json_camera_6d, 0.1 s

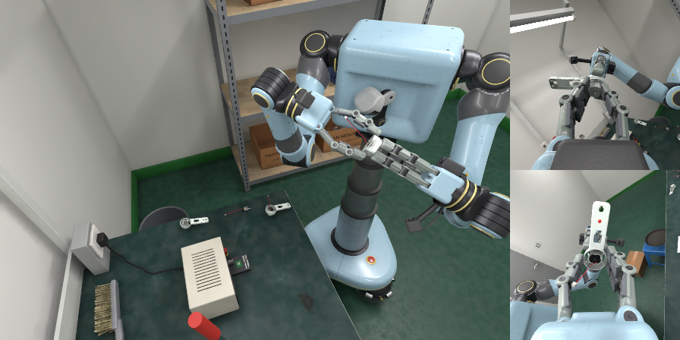R 218 -51 579, 81 53 -25, -53 84 9, 39. L 239 -39 575, -84 -52 14, 23 -12 96, 19. Camera 942, -8 -71 -70
{"right": {"position": [0.218, -0.051, 0.579], "rotation": [-0.260, -0.065, -0.963, -0.531, 0.843, 0.086], "gripper": 0.039}, "left": {"position": [0.239, -0.039, 0.575], "rotation": [0.489, -0.843, -0.225, 0.232, -0.122, 0.965], "gripper": 0.019}}

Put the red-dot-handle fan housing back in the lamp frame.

{"right": {"position": [0.218, -0.050, 0.580], "rotation": [-0.261, -0.063, -0.963, -0.533, 0.842, 0.089], "gripper": 0.029}, "left": {"position": [0.239, -0.039, 0.575], "rotation": [0.491, -0.842, -0.224, 0.231, -0.122, 0.965], "gripper": 0.036}}
